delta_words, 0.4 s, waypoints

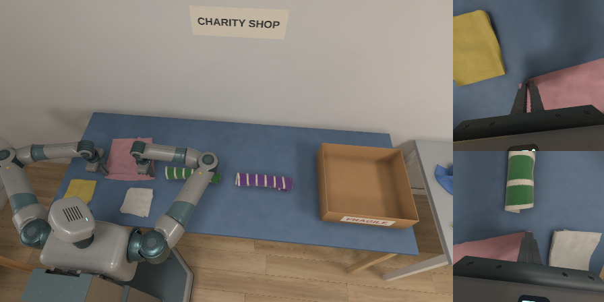R -437 1384 715, 0 100 -1, -14 -1 -99, 0. L -712 1410 743, 0 100 0, 14 0 99, 8. Base. Camera 2245, -1 85 53, 100 2 0

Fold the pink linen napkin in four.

R open 1 L left 1 down 2 near 8 open 15 B500500500
